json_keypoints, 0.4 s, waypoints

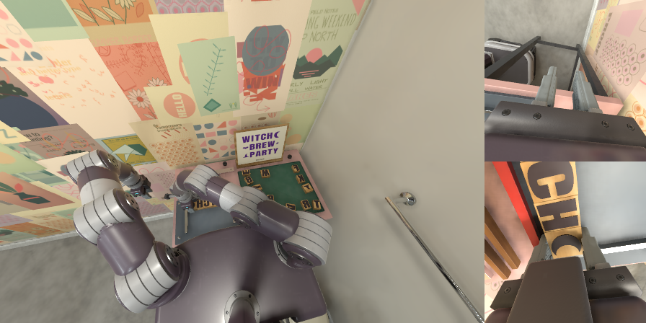R 382 196 27, 0 0 -100, -100 0 0, 49. L 473 410 85, 0 0 -100, 100 1 0, 28. Base. Head -12 54. Camera 14 -11 899, 57 -12 -81, -20 -98 0
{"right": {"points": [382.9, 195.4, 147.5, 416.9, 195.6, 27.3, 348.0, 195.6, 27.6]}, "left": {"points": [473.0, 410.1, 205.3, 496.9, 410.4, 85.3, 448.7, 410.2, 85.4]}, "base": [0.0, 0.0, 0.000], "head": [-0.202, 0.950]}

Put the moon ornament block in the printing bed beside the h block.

{"right": {"points": [383.8, 195.5, 146.4, 425.2, 195.7, 26.2, 341.3, 195.6, 26.6]}, "left": {"points": [473.0, 410.0, 205.3, 496.8, 410.5, 85.3, 448.6, 410.2, 85.4]}}
